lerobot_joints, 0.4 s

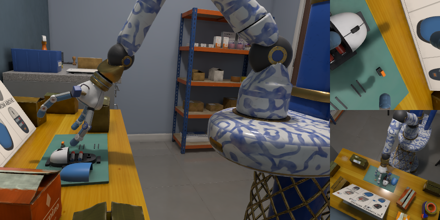R joints 23 38 3 116 -42 -13 83, 598 -157 94, 61 -5 -79, 39 -86 35, 118, tips 0 -66 147, 58 34 147, -58 33 147. Torso joints 514. Base. Camera 565 529 312, -35 -91 -23, -94 35 6
{"j1.pos": 22.9, "j2.pos": 37.9, "j3.pos": 2.6, "j4.pos": 115.6, "j5.pos": -42.3, "j6.pos": -13.1, "j7.pos": 82.8, "grip.pos": 83, "thumb_x.pos": 0.0, "thumb_y.pos": -66.4, "thumb_z.pos": 146.8, "index_x.pos": 58.1, "index_y.pos": 33.7, "index_z.pos": 147.0, "middle_x.pos": -58.2, "middle_y.pos": 33.5, "middle_z.pos": 147.0, "t1.pos": 513.5, "forward.pos": 0.0, "left.pos": 0.0, "turn_left.pos": 0.0}

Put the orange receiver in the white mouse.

{"j1.pos": 42.4, "j2.pos": 43.6, "j3.pos": 27.4, "j4.pos": 106.4, "j5.pos": -54.6, "j6.pos": 10.7, "j7.pos": 79.6, "grip.pos": 64, "thumb_x.pos": 0.0, "thumb_y.pos": -56.5, "thumb_z.pos": 146.9, "index_x.pos": 43.0, "index_y.pos": 25.2, "index_z.pos": 147.0, "middle_x.pos": -43.6, "middle_y.pos": 25.3, "middle_z.pos": 147.1, "t1.pos": 513.5, "forward.pos": 0.2, "left.pos": -0.1, "turn_left.pos": 0.0}
